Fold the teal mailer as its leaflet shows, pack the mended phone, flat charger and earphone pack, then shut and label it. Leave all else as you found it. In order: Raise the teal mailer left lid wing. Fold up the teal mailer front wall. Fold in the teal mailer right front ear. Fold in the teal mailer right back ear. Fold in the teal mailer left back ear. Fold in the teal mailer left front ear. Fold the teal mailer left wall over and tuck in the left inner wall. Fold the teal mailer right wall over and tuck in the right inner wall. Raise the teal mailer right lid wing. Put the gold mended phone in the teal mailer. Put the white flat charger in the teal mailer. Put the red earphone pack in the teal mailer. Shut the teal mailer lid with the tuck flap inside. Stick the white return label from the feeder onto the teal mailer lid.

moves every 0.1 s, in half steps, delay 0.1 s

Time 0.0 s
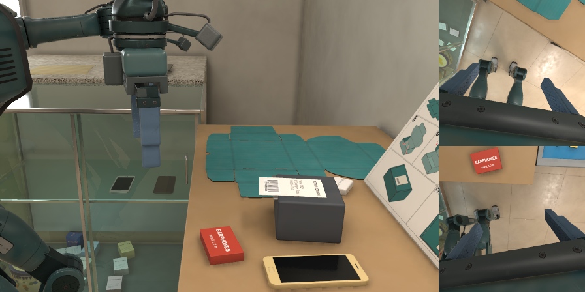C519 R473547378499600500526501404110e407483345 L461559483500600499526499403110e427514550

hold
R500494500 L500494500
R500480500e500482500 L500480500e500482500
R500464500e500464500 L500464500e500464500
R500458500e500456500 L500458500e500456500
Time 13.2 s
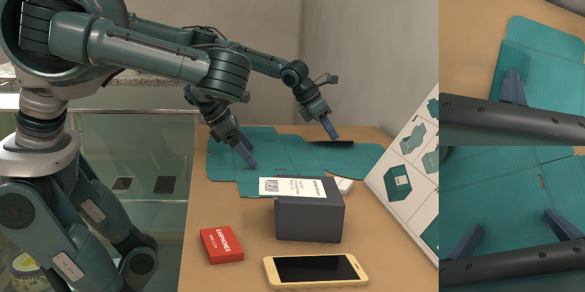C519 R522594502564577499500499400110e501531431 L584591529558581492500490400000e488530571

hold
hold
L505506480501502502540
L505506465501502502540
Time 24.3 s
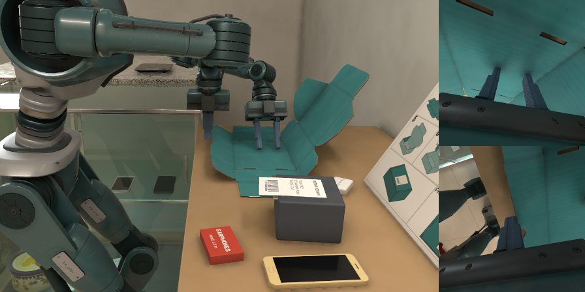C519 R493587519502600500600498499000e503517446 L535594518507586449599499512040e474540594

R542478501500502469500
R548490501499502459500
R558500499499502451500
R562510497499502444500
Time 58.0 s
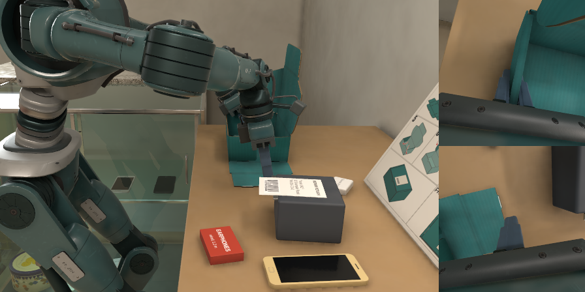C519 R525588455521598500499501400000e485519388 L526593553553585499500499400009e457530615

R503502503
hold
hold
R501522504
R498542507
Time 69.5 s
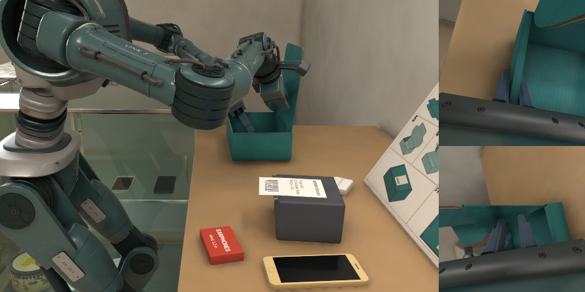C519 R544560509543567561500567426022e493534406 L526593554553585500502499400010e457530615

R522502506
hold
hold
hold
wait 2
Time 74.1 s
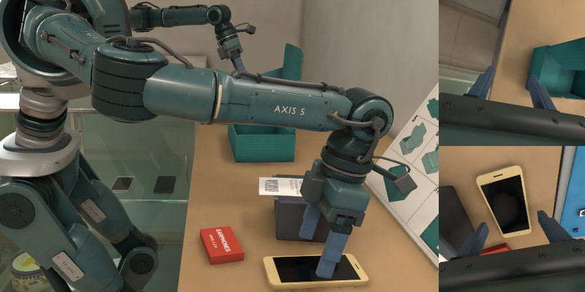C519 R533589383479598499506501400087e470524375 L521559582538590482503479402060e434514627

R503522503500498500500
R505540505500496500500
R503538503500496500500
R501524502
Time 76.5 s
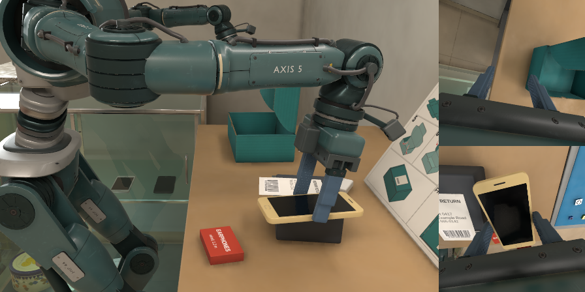C519 R531572396480598495522500403070e470519374 L521559582538591482503479402060e434515627

R473494603500466500500
R473496605500466500500
R474496607502464501500
R476496606502464501500e535500530
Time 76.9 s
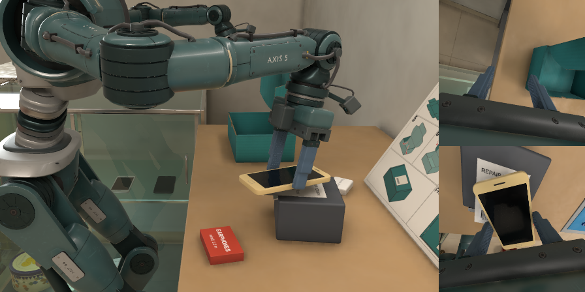C519 R525571419482598490548500412070e475520378 L521559582538591482503479402060e434515627

R473496605500466500500
R474496607500466500500
R474496607502466501500
R474496607502466499500e550490559
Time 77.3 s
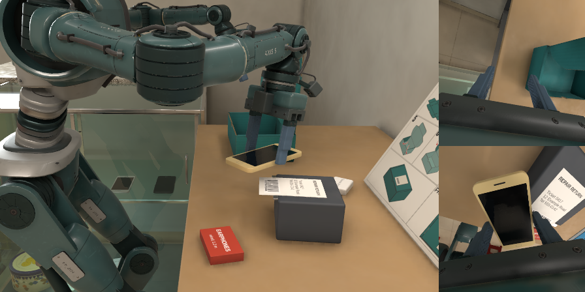C519 R520571439485598486567500426070e482521385 L521559582538591482503479402060e434515627

R474496607500464500500e548482561
R473494605500464500500e549482573
R473496605502466499500e544480577
R473496605502466499500e542480584
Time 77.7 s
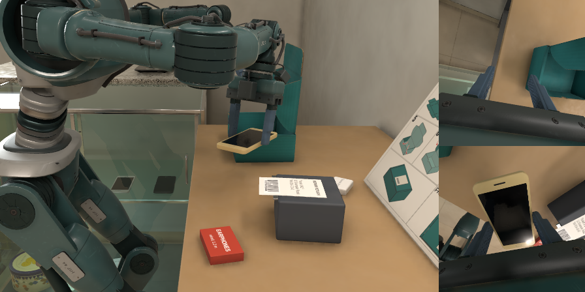C519 R513570466490598482586500449070e495517403 L521559582538591482503479402060e434514627

R476496606501466502500e538488591 L500500500e502500499
R479498605501466502500e531496595
R488496607502466499500e523496597
R496500607502466499500
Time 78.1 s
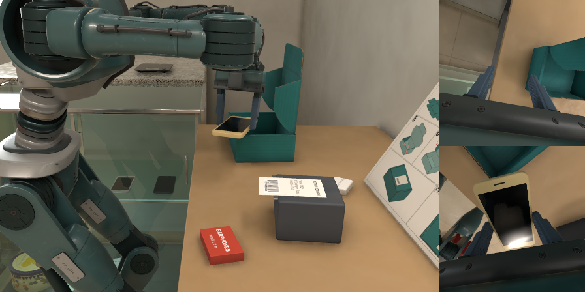C519 R508569489494598480596500474070e502515425 L521559582538591482503479402060e434514627

R509500607502468499500
R517502605502470499500
R524506601502472499500
R532514593501476498500
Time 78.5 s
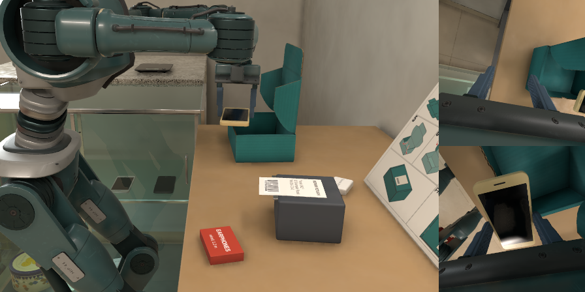C519 R511570510498598479600501494070e503515443 L522559582538591482503479402060e434514627

R549528573499484498500
R560542550500492500500
R556556530502496499500
R547566518
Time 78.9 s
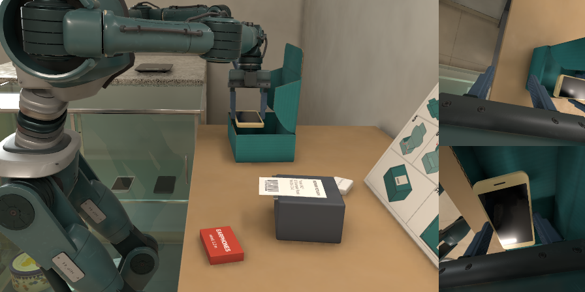C519 R521577525500598479600501505070e499518463 L522559582538591482503479402060e434514627

R527574507
R510576499
R503560497
R501536498
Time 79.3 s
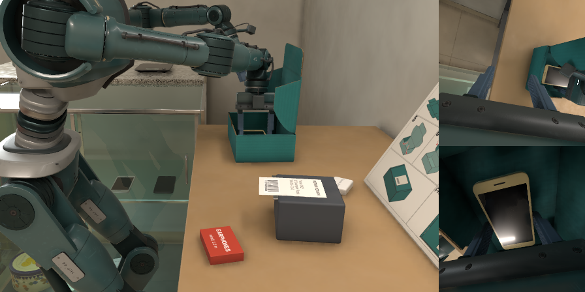C519 R526594527501598480600500506070e495528470 L522559582538591482503479402060e434514627

R501514498
hold
hold
R501502498500502500513
R501496498
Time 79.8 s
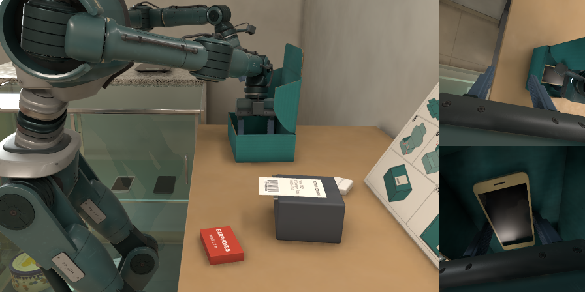C519 R526595527501598480600500506070e494529470 L521559582538591482503479402060e434514627

R502460499
R498422501
R489408497
R476414488e518450468
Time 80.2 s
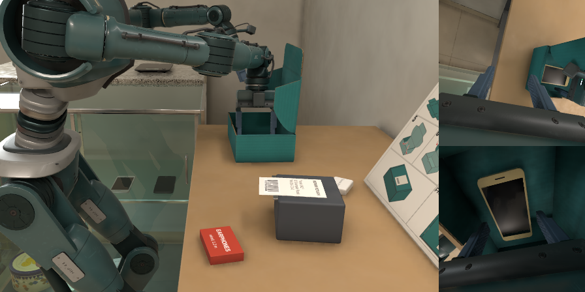C519 R526586526501598480600500505083e496525468 L522559582538591482503479402060e434514627

R452432470e522462444
R432452448504504501500e526482416 Le502500499
R438472420510514499500
R460486399513522496500
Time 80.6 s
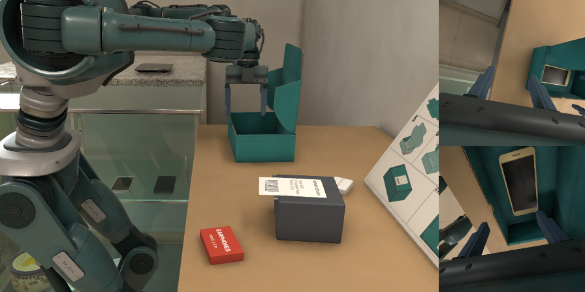C519 R516571520502598481600499504083e501517456 L521559582538590482503479402060e434514627

R478494392516526498500
R493498392516526498500
R518500402514524498500
R545502415514522498500
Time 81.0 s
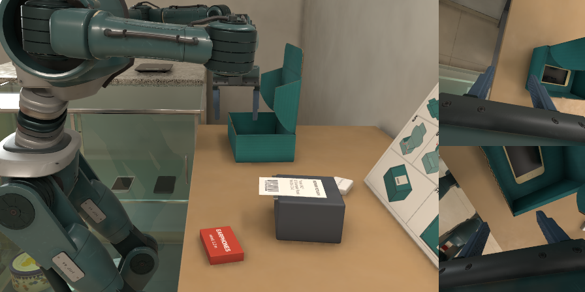C519 R510569497503600493599496486083e502519426 L521559582538590481503479402060e434514627

R575504425514522498500e474502420
R596502434513520496500e477500440
R605504438512520497500e482502459
R606504441512520497500e489502474
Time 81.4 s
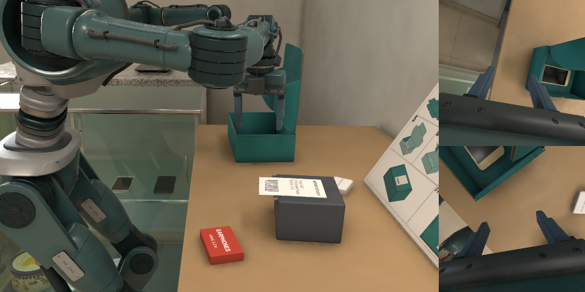C519 R525569480504600504595497470083e497520407 L521559582538590482503479402060e434513627

R608502441513518494500
R608502441513518494500
R603508444512518497500
R592516450510516497500
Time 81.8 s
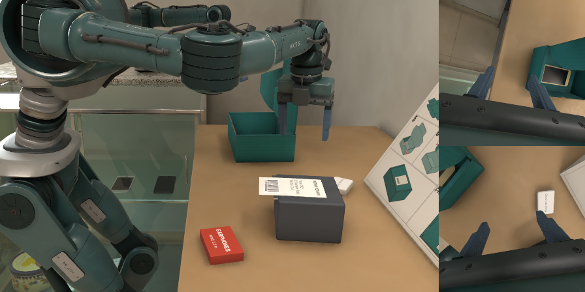C519 R552570466508599514589499455083e495521404 L521559582538590482503479402060e434514627

R569534464507512496500
R542554478505508496500
R520572490
R506578498e498528509
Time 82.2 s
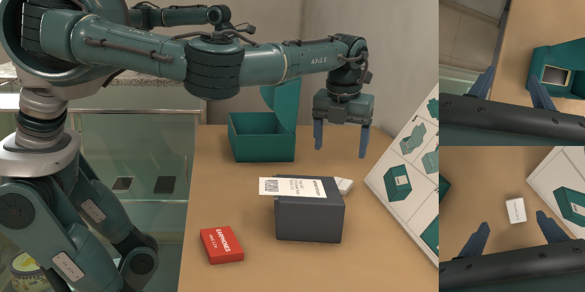C519 R564577459510598518585501448083e496525407 L521559582538591482503479402060e434514627

R501552502
hold
hold
hold
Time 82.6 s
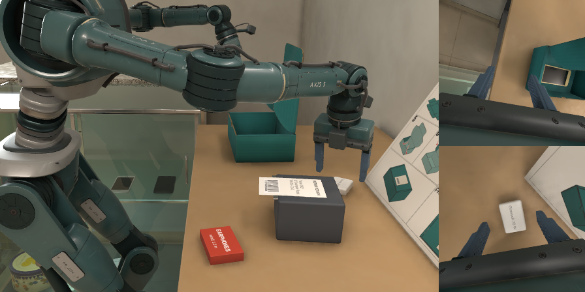C519 R565588459511598518585500448083e496529408 L521559582538591482503479402060e434514627

R500520500500502500478
R500538500
R501538502
R501524502
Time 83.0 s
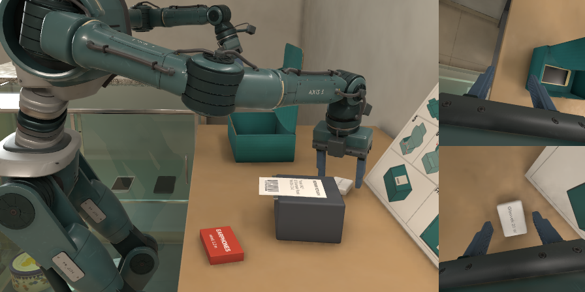C519 R565593459511598518585500447066e495531409 L522559582538591482503479402060e434514627

R500512500
hold
hold
R500500500500500500480
hold
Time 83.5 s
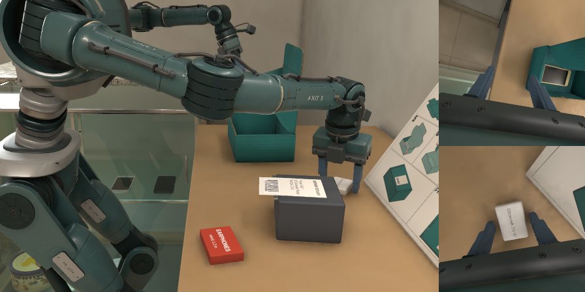C519 R565595459511598518585500447061e495532409 L521559582538591482503479402060e434514627

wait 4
R500498500500500500495
hold
hold
R500500500
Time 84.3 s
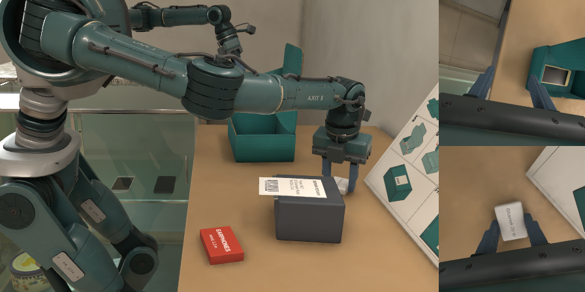C519 R565595459511598518585500447043e495532409 L521559582538591482503479402060e434514627

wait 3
R500470500
R500438500
R495414504
R486410510500502500500
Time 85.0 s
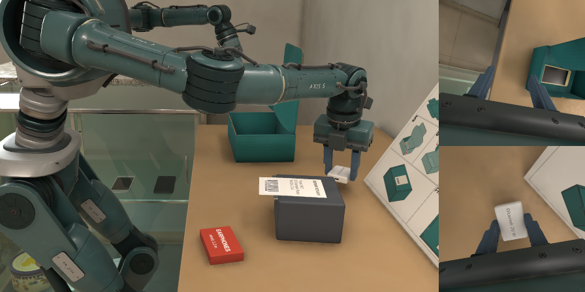C519 R565584459511598518585500447043e496528407 L521559582538591482503479402060e434514627

R468426519500510500500e496464476
R446450531501516502500
R427472543501520502500
R415486553501524502500
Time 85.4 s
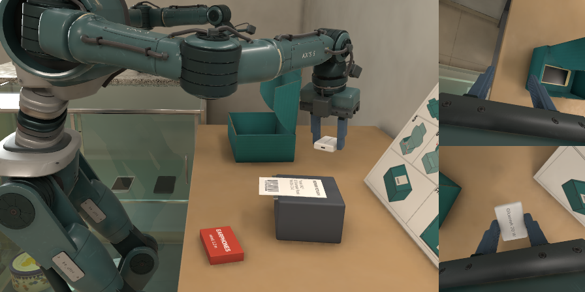C519 R556572464513598517580500440043e495522403 L521559582538591482503479402060e434514627

R410492556501526502500
R407494555501528502500
R405496555501528502500
R408496557501528502500e509498518
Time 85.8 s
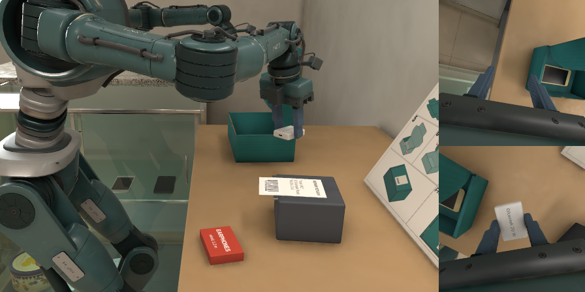C519 R536570476516598514566500425043e493523400 L521559582538591482503479402060e434514627

R415496559499528502500e517496533
R425494565501528502500e522502548
R443496572501528502500e526504563
R464498580500530500500e529500581
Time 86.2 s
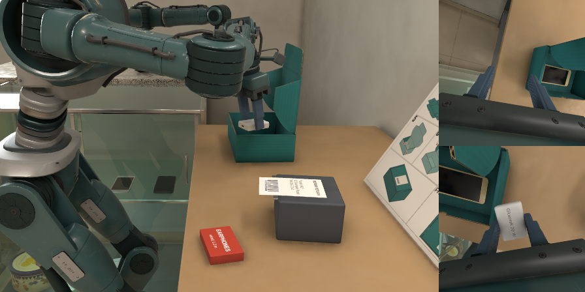C519 R518569489518598510549500413043e496523407 L522559582538591482503479402060e434514627

R490500590500532500500
R508500597501532502500
R520502602501532502500
R524504603502532499500
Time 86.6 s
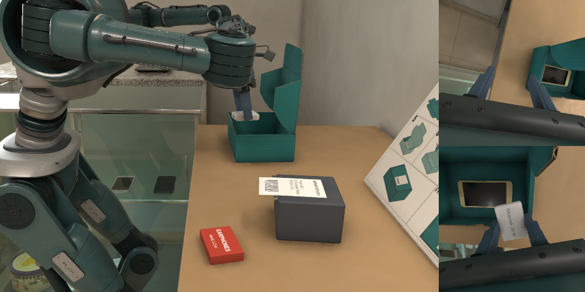C519 R517569513520598504523500403043e502523435 L522559582538591482503479402060e434514627

R529512598502528499500
R530522587500524500500
R529546560500514500500
R526570532e487524537
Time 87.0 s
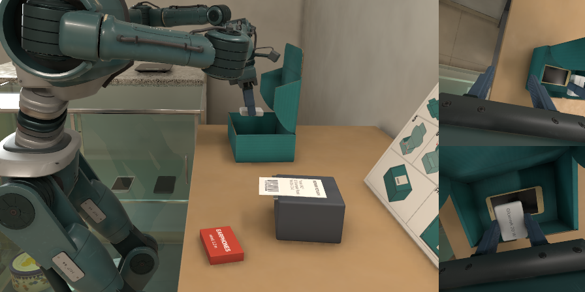C519 R522573530520598501506500400043e501524453 L521559582538591482503479402060e434514627

R518580512
R506578500
R501558498
R501534498
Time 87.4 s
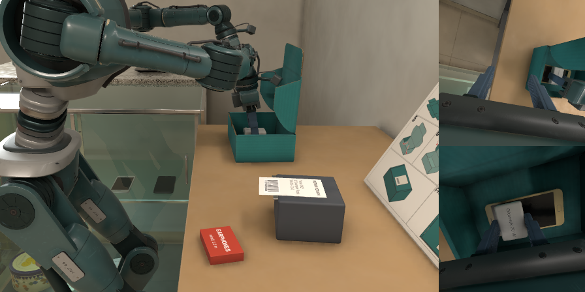C519 R525590533520598501506500400043e498531458 L522559582538591482503479402060e434514627

R500516500
hold
R500502500500502500500
hold
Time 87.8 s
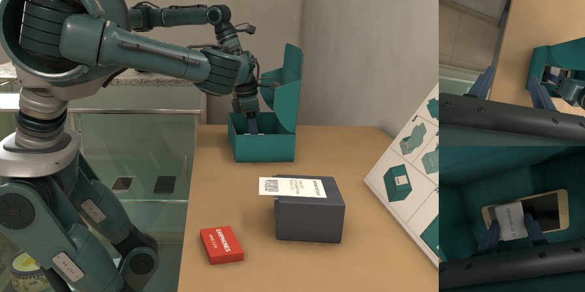C519 R525592533521598501506500400043e498533458 L521559582538590482503479402060e434514627

hold
R499502498501500502514
hold
R500498500
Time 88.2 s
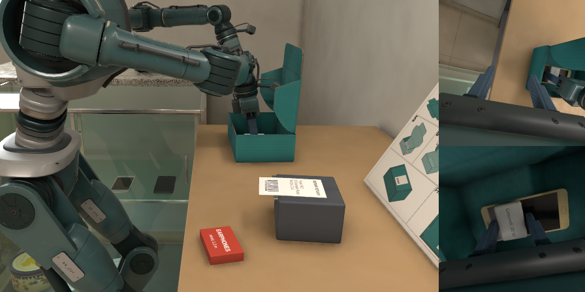C519 R525593533521598501505500400053e498533458 L521559582538591482503479402060e434514627

hold
R500492500
R500462500
R499426498
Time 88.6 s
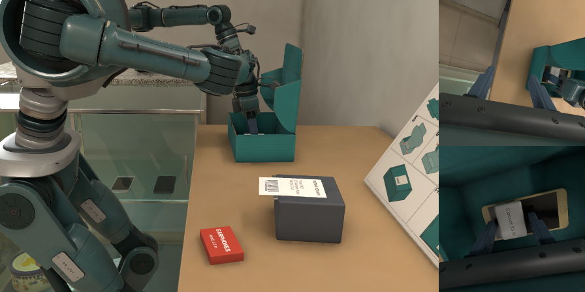C519 R525591533520598501505500400057e498533458 L521559582538591482503479402060e434514627

R492410492e514450484
R481412478
R472436445500510500500
R467466412500520500500
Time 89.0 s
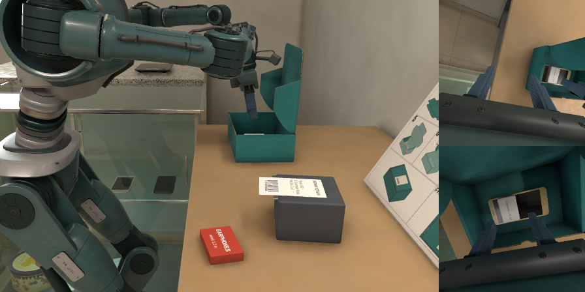C519 R522572529521598501504501400057e500524455 L521559582538590481503479402060e434514627

R468486393500526500500
R468496386498530501500
R470500384498532501500e494506396
R471502381499532502500e486502398
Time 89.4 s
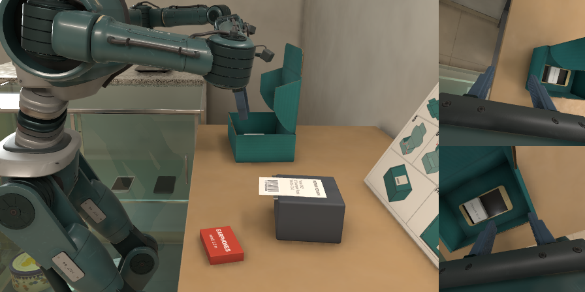C519 R514569502521598497481501402057e502525429 L521559582538591481503479402060e434514627

R475502380499534502500e481482393
R477502380498536501500e473478393
R479502381498538501500e462488394
R481504381499540502500
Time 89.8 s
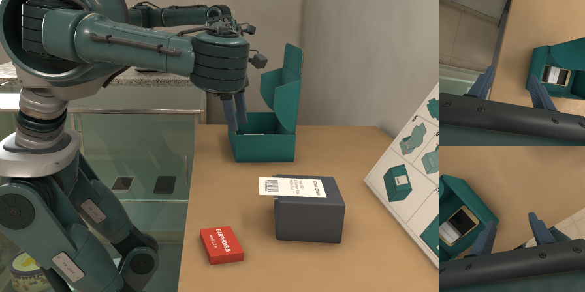C519 R510569479520598492459501409057e498522411 L522559582538590481503479402060e434514627

R483504378499540502500
R483504380498540501500
R483502380498540501500
R484502382498538501500
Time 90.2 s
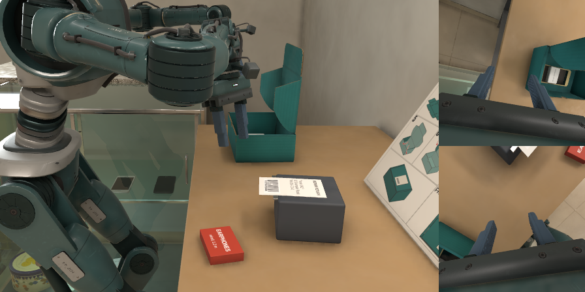C519 R506569453516598487433501425057e485522389 L521559582538590481503479402060e434514627

R484502382500538500500
R483502380500540500500
R483502380499540502500
R484502382498538501500
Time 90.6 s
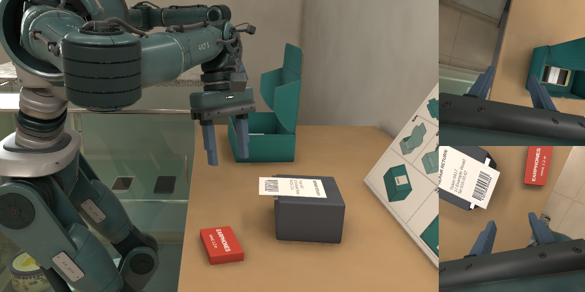C519 R503570426511598483414501449057e464519370 L521559582538590481503479402060e434514627

R486506390498536501500
R487514400500532500500
R490534426500524500500
R493552454498514501500
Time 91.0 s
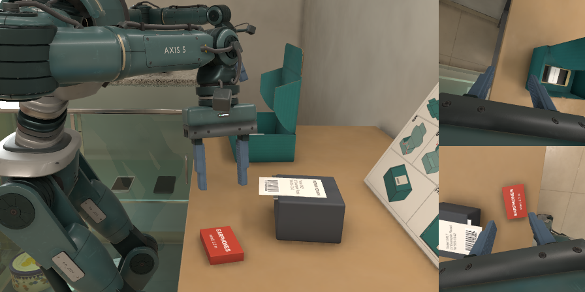C519 R499573403506598481404500473057e443515362 L521559582538590481503479402060e434514627

R499570480498506501500
R501574496
R500548500
R500516500
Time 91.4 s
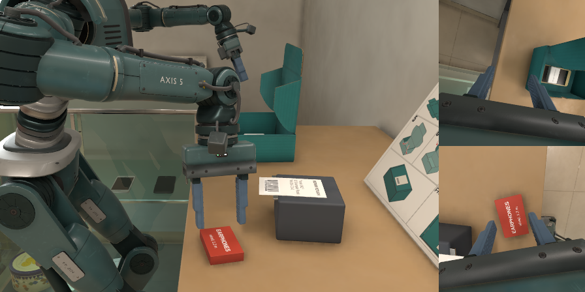C519 R499587399504598480403499477057e441515362 L522559582538591482503479402060e434514627

hold
hold
R501508504500500500514
R502518506500498500500
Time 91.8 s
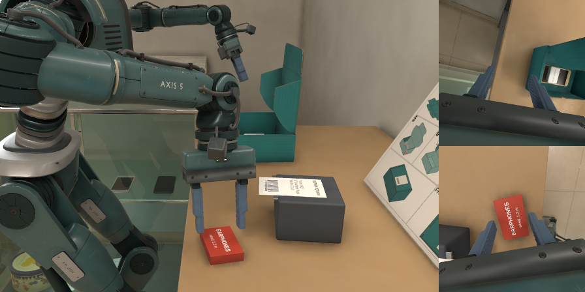C519 R499589399505598480403500477059e442516362 L521559582538591482503479402060e434514627

R502524506
R501526502
R498524501
R498520501
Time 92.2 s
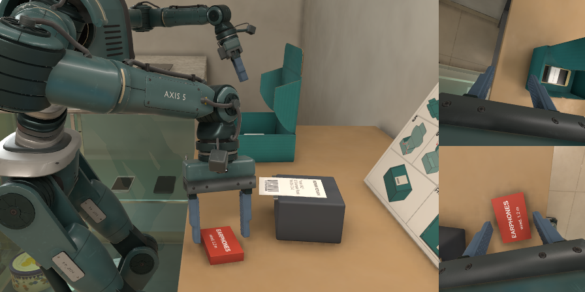C519 R499593400505598480403500476071e443517362 L521559582538591482503479402060e434514627

R500510500
hold
hold
R500500500500500500480
hold
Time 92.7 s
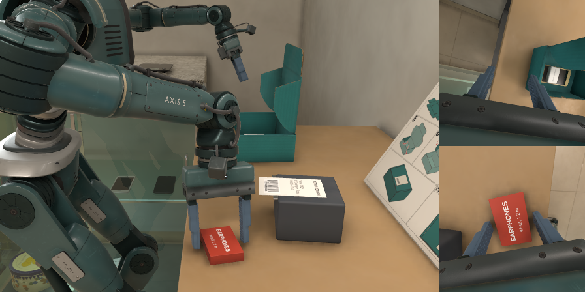C519 R499595400505598480403500476071e444518362 L521559582538591482503479402060e434514627

hold
hold
hold
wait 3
R500470500
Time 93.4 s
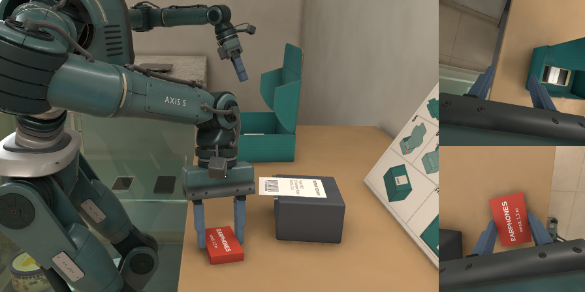C519 R499595400505598480403500476053e444518362 L521559582538591482503479402060e434514627

R501438502
R502416506500498500500
R502412514500494500500
R504428538500486500500
